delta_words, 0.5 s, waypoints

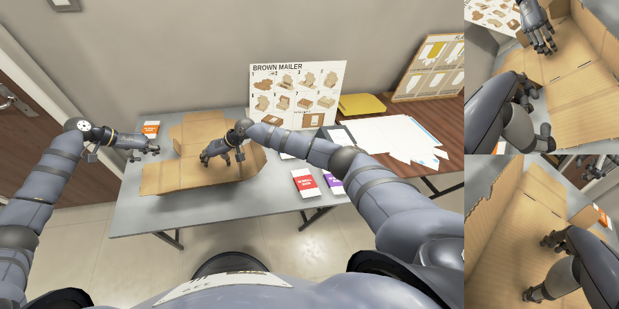R -60 612 400, 1 100 1, -100 1 0, 83, tips 15 3 126, 21 96 126, 4 104 125, -13 100 121, -28 99 105. L -327 552 387, 6 100 3, -93 7 -35, 26, tips 16 -18 107, 16 -75 108, 6 -44 74, -10 -40 66, -22 -39 60. Base. Head -6 54. Camera 629, 0 81 59, 100 0 0

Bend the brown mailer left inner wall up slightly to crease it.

R right 5 down 18 near 1 tipnear 1 tipright 2 close 12t500505501i500496501m500494501l500500500 L left 26 down 66 near 50 cw 3 close 1t500500500i500500500m500500500l500500500 E501500
